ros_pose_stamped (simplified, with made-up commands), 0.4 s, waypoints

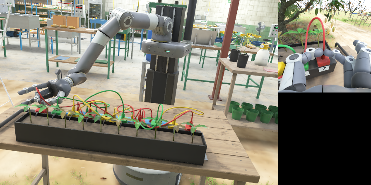R 908 -240 131, 98 3 -21, 3 -100 0, 0, tips 0 -16 160, 30 97 175, 0 7 160, -30 97 175. Base. Camera 1640 535 572, -87 -36 -34, -41 91 9
pose: {position: {x: 0.9076, y: -0.2398, z: 0.1308}, orientation: {x: -0.778, y: -0.012, z: -0.628, w: 0.011}}
gripper: {position: 0.0001}
thumb: {thumb_x: 0.0000, thumb_y: -0.0165, thumb_z: 0.1597}
index: {index_x: 0.0303, index_y: 0.0975, index_z: 0.1746}
middle: {middle_x: 0.0000, middle_y: 0.0069, middle_z: 0.1597}
ring: {ring_x: -0.0303, ring_y: 0.0974, ring_z: 0.1749}
base: {forward: 0.0000, left: 0.0000, turn_left: 0.000}

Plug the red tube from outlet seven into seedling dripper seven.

pose: {position: {x: 0.9074, y: -0.2411, z: 0.1306}, orientation: {x: -0.778, y: -0.012, z: -0.628, w: 0.011}}
gripper: {position: 0.0204}
thumb: {thumb_x: 0.0000, thumb_y: -0.0246, thumb_z: 0.1586}
index: {index_x: 0.0303, index_y: 0.1202, index_z: 0.1608}
middle: {middle_x: 0.0000, middle_y: 0.0221, middle_z: 0.1605}
ring: {ring_x: -0.0303, ring_y: 0.1190, ring_z: 0.1612}
base: {forward: 0.0001, left: 0.0000, turn_left: 0.001}
